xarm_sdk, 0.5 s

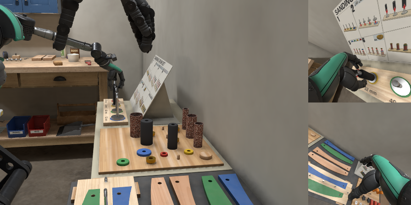R 418 -384 414, 0 0 -100, 100 0 0, 96, tips 15 -12 123, 21 106 124, 4 106 125, -13 107 122, -28 104 102. L 423 674 109, 0 2 -100, -73 -68 -1, 42, tips 15 -18 125, 24 -75 125, 6 -75 125, -10 -40 62, -22 -39 56. Base. Camera 439 -808 445, 12 95 -27, 99 -12 1
right.set_servo_cartesian([417.6, -383.9, 414.0, -179.9, 0.1, 90.0])
right.set_gripper_position(850)
right.move_thumb(15.0, -12.0, 123.1)
right.move_index(21.1, 105.6, 124.2)
right.move_middle(4.0, 106.2, 125.3)
right.move_ring(-12.5, 106.7, 121.6)
right.move_little(-28.1, 104.4, 102.2)
left.set_servo_cartesian([423.1, 673.9, 109.3, -179.3, 0.5, -47.0])
left.set_gripper_position(371)
left.move_thumb(14.8, -18.3, 124.5)
left.move_index(23.9, -75.2, 125.4)
left.move_middle(6.4, -75.3, 124.9)
left.move_ring(-9.9, -40.1, 62.0)
left.move_little(-21.9, -39.4, 56.1)
base.move(0.0, 0.0, 0.0)

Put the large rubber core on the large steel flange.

right.set_servo_cartesian([417.3, -384.2, 414.0, -179.9, 0.1, 90.0])
right.move_thumb(14.9, -11.9, 123.1)
left.set_servo_cartesian([451.4, 599.9, 170.5, -179.1, 0.5, -48.2])
left.set_gripper_position(425)
left.move_thumb(14.9, -14.9, 124.5)
left.move_index(23.9, -78.1, 125.3)
left.move_middle(6.7, -78.1, 124.9)
left.move_ring(-9.9, -40.1, 65.5)
left.move_little(-21.5, -39.7, 59.2)
base.move(-0.1, -0.1, 0.0)
